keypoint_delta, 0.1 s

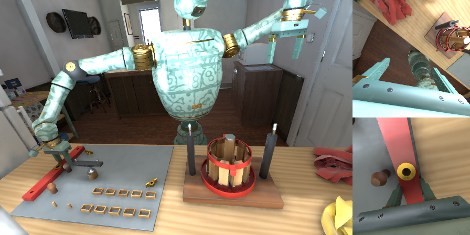R -611 521 597, 0 100 1, -99 0 15, 44. L 398 116 636, 0 100 0, -96 0 -28, 110. Base. Camera 543, -4 47 88, 100 9 0

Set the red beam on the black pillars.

R501480500490499502510499499 L500500500 B500500500
